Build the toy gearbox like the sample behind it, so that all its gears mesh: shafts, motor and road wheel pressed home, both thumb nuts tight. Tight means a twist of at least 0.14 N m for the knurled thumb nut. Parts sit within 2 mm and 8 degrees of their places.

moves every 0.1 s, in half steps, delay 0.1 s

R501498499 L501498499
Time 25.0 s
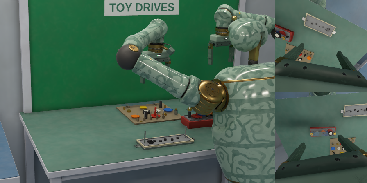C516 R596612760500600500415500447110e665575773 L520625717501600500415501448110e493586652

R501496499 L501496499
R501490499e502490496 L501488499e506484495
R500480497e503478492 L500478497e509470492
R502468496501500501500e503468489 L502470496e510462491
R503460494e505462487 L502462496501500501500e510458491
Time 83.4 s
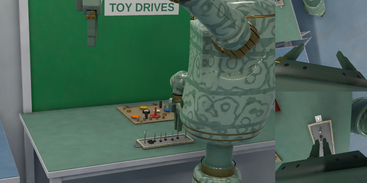C516 R546675714499600500539500408013e618611701 L468559568500600501504501400110e523514522

R506446560499486499500e502488550
R505466574500474500521
R505478579500468500500
R505484582501466499500e500474568
R506486584501466499500e497476559
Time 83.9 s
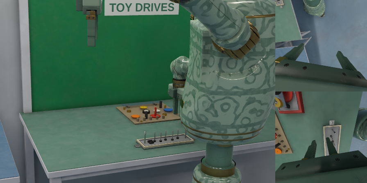C516 R547664732499600499556500417034e618606718 L468559568500600501504501400110e523514522

R506488584500466500500e496478552
R506492581500466500500e495478545
R508494582500466500500e493482539
R506496584501466501500
R506500584501466501500
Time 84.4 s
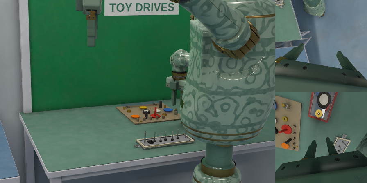C516 R549662755500600499580500440034e616601730 L468559568500600501504501400110e524514522

R505502582501466499500
R506504581501466499500e476496530
R506506581501468501500e475500526
R506510581501468501500e472502526
R507516578501466501500e468506527
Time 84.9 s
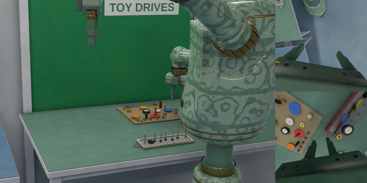C516 R550663777499600499594500467034e609599739 L468559568500600501504501400110e523514522

R507524572501466499500e465508524
R506534565501466499500
R505540555501468499500
R503542533501480501500
R501538510
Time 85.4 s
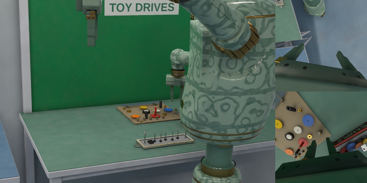C516 R551672795499600499600500496034e599602744 L468559568500600501504501400110e524514522

R501526499
R501514499501500499500
hold
hold
hold
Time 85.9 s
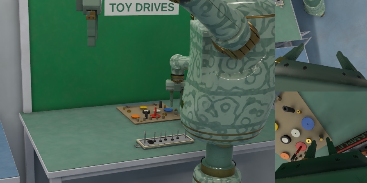C516 R551677795499600499600501498034e598603744 L468559568500600501504501400110e524514522

R501500499
hold
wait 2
R501510499
R501522499
R501532499
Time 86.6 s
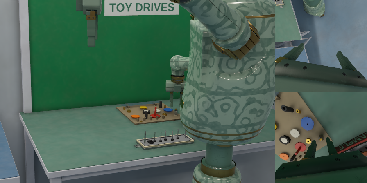C516 R551679795499600499600501498034e597604743 L468559568500600501504501400110e524514522

R501536499
R500528500
R500514500
R500504500
hold
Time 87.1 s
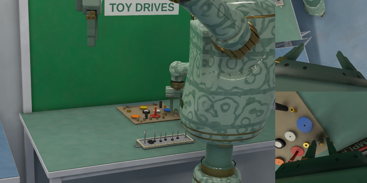C516 R551685795499600499600500498034e595606743 L468559568500600501504501400110e524514522

hold
R500500500500500500466
hold
hold
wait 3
R501486499
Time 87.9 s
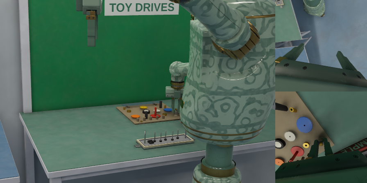C516 R551685795500600499600500498019e595606743 L468559568500600501504501400110e524514522

R499474493500502500500
R490462471500512500500e523498487
R481454447500524500500
R472456425500530500500
R467464411500532500500
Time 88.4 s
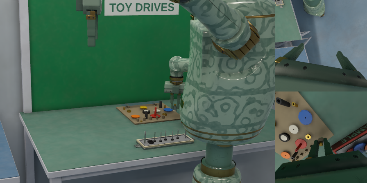C516 R547675785499600500599501483019e602605739 L468559568500600501504501400110e523514522

R463470404497532500500
R462474402497532500500e512510475
R463478401499532501500e507514475
R463482401499532501500e501516477
R463484401497530500500e495518483
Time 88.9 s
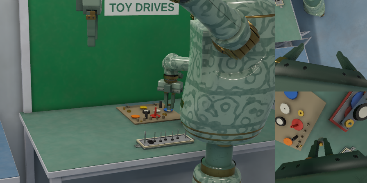C516 R538669759499600500589501455019e606608732 L468559568500600501504501400110e523514522

R462484399499530499500e488520484
R462486399500532500500e482522481
R462488399499532501500e477528478
R462490399499530501500e470532476
R460492401500530500500e464536473
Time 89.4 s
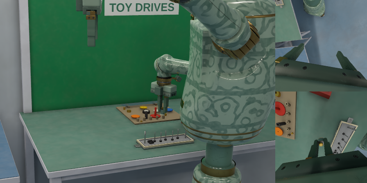C516 R528665732499600500573501431019e601614727 L468559568500600501504501400110e523514522

R460496401497532500500e459540464
R463500401497532500500e458542451
R463508401499532501500e457542439
R464520408500532500500e462536432
R476546432500530500500
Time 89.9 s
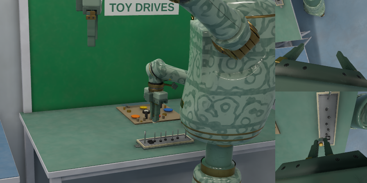C516 R519667705500600500549500413019e590625712 L468559568500600501504501400110e523514522

R485566460500528500500
R495560483499518501500
R500544497
R501526501
R501512501
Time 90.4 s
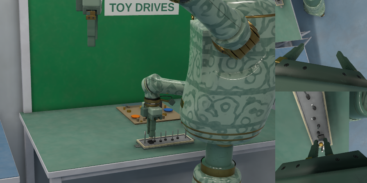C516 R517680699500600499537500407019e589626709 L468559568500600501504501400110e523514522

R501504501
hold
hold
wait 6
R500504497
R500510497
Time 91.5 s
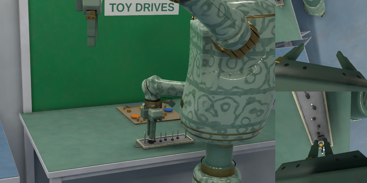C516 R517681700499600500537500407019e589626709 L468559568500600501504501400110e523514522

R499510499
R500508500
R500506500
hold
hold
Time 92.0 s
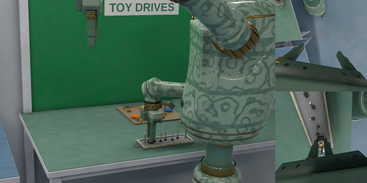C516 R517683699500600500537500407019e589626710 L468559568500600501504501400110e523514522

hold
R500504500
R500510500
R500512500
R500510500
R500510500
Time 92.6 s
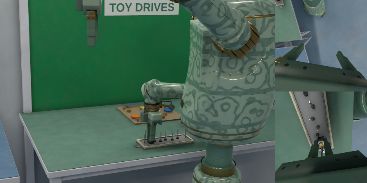C516 R517684699499600499538500407019e589626710 L468559568500600501504501400110e523514522

hold
hold
R500504500500500500510
R500500500
R500498500
hold
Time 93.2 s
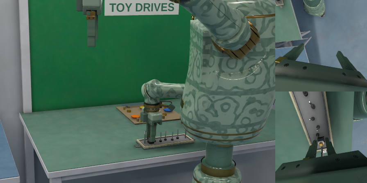C516 R516685699500600500538500407029e589626710 L468559568500600501504501400110e523514522

hold
hold
hold
R500480500
R501458504
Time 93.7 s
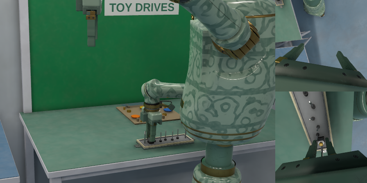C516 R516683699499600499538500407029e589626710 L468559568500600501504501400110e523514522

R499442523
R495438545500504500500
R492454565500516500500
R491478576500528500500
R491492579501536499500
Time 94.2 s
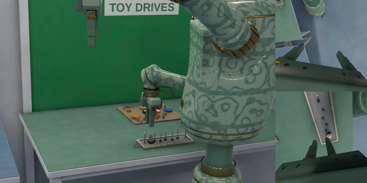C516 R515670712499600499527499404029e587626712 L468559568500600501504501400110e523514522

R491496579501538499486
R491500579500536500500e481504512
R491502579500536500500
R492506578501536499500
R491506576503536500500
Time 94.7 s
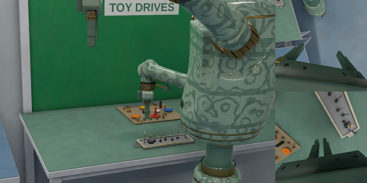C516 R512671733500600499493499400015e582626716 L468559568500600501504501400110e524514522

R491510576501536501500
R491512576500536500500
R491514576500536500500
R491514576501536501500
R493518572501536501500
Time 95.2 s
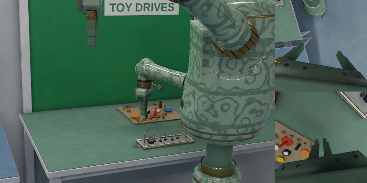C516 R509674754499600499459499409015e574625722 L468559568500600501504501400110e524514522

R493522566501534499500
R495524554501522499500
R497526535
R499520517
R498512504
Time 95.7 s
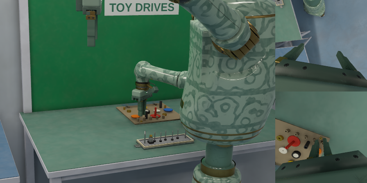C516 R507681766500600499445499417015e568623727 L468559568500600501504501400110e524514522

R500504500
hold
hold
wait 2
R500510500
R500520500
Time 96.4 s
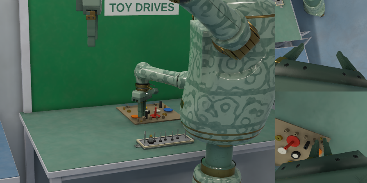C516 R507682766500600499445499417015e568623727 L468559568500600501504501400110e523514522

R500524500
R500526500
R500520500
R501512501
hold
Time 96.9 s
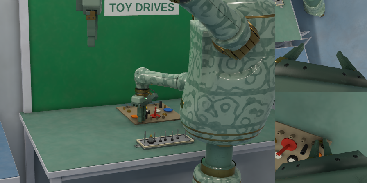C516 R507688766500600499445499417015e568624727 L468559568500600501504501400110e524514522

hold
hold
R500498500500500500486
hold
hold
R501500499
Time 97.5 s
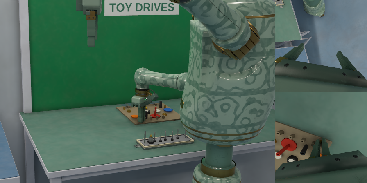C516 R507688766500600499445499417009e568624727 L468559568500600501504501400110e524514522

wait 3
R500488500
R502476496500498500500
R509464478500484500500e520504487
R517458460500470500500e533506480
R524458443500464500500
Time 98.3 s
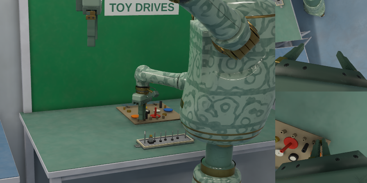C516 R509682763499600500452499412009e572624725 L468559568500600501504501400110e523514522

R528464430500462500500
R533472424499462499500
R535478419497462500500
R535480419497462500500
R533482418499462499500
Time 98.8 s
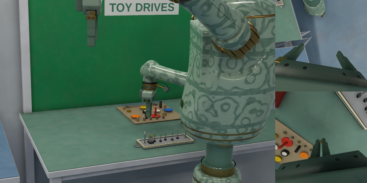C516 R517674744499600500485500401009e587624718 L468559568500600501504501400110e523514522

R535486417499464499500e547494471
R535490417499464499500e548492470
R536492418500462500500e548488472
R536496418500462500500
R533500421497462500500
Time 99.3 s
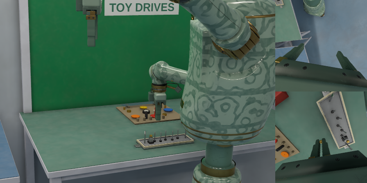C516 R527671722499600500519501402009e600621711 L468559568500600501504501400110e523514522

R530504429497466500500
R522514447500478500500
R514520468500492500500
R508516485
R502510496
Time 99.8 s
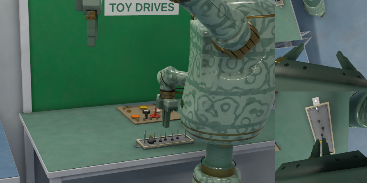C516 R533674708499600500539500408009e606619709 L468559568500600501504501400110e523514522

hold
hold
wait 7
R500502500
R499506501
R499508501
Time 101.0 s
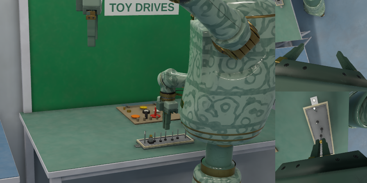C516 R533675708499600500539500408009e606619709 L468559568500600501504501400110e524514522

R500510500
R500510500
R500510500
R500510500
R500510500
